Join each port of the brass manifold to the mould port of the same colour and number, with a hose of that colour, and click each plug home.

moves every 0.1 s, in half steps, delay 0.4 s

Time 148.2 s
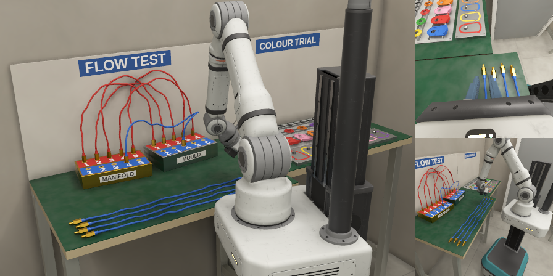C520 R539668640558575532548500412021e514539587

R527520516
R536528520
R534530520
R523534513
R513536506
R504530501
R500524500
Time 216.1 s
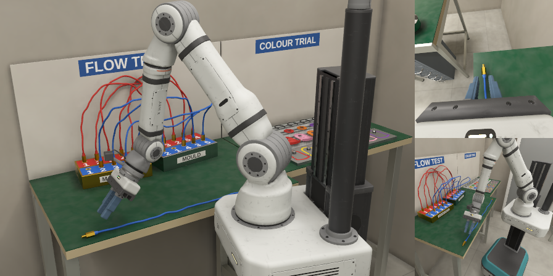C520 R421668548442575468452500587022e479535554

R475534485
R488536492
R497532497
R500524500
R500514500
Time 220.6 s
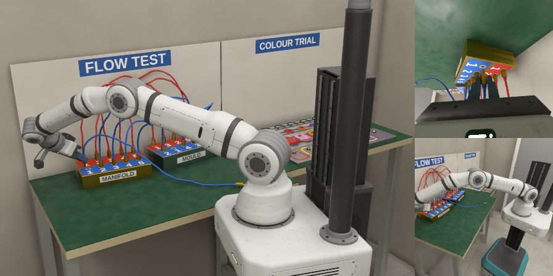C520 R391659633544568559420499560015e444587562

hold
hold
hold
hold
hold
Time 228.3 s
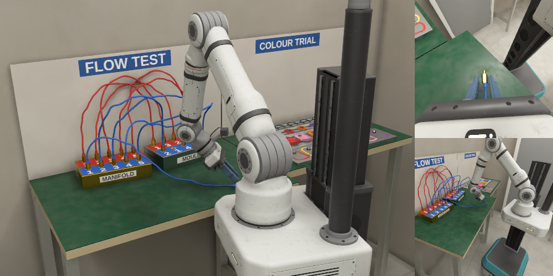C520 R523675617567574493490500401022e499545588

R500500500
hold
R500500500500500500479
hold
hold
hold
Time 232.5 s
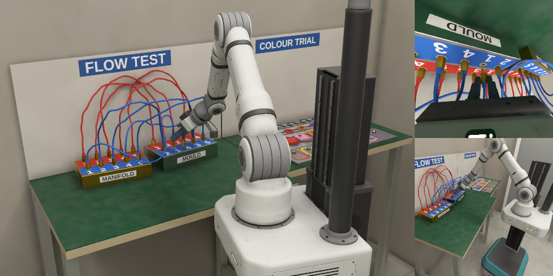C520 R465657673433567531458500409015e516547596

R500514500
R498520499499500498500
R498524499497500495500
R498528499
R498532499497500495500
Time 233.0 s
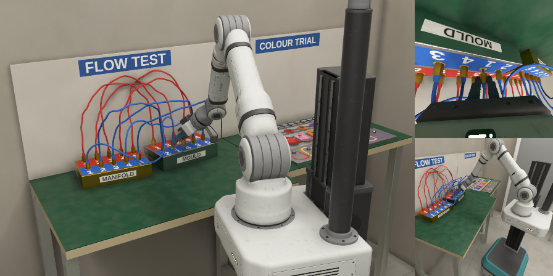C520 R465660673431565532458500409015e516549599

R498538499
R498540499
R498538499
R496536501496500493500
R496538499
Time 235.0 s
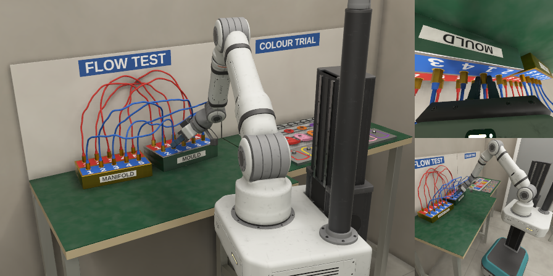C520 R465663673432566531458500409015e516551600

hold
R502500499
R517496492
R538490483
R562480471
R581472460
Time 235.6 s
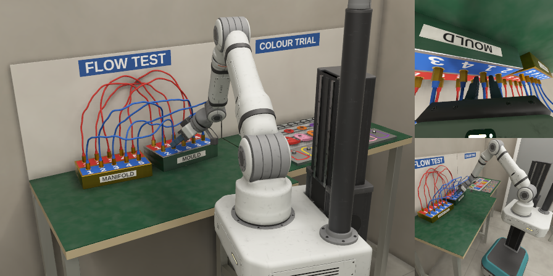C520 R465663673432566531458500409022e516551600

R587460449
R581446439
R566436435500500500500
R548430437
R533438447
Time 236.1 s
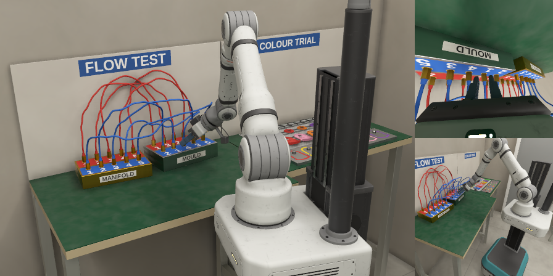C520 R477659667432566532458500409022e523545596

R522452458
R513472475
R505488489
R501498498
hold
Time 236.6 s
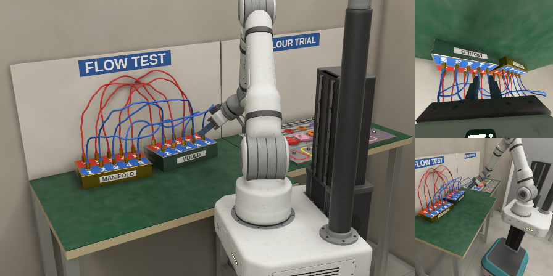C520 R493643651432566532457500409022e532530578

hold
hold
hold
hold
hold
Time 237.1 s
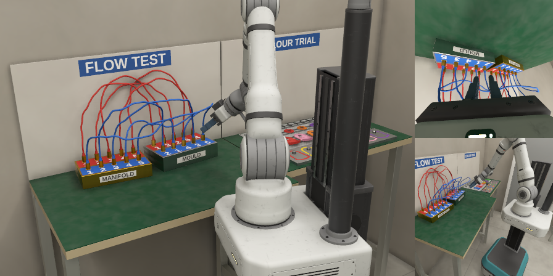C520 R494640648432566532458500409022e533528574

hold
hold
hold
hold
hold
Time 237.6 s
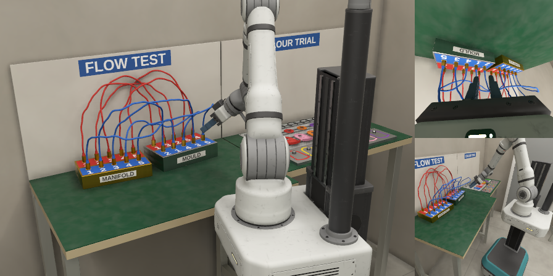C520 R494640648432566532458500409022e533528574

hold
hold
hold
hold
hold
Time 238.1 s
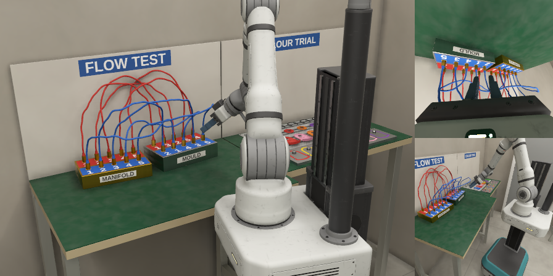C520 R494640648432566532458500409022e533528574

done
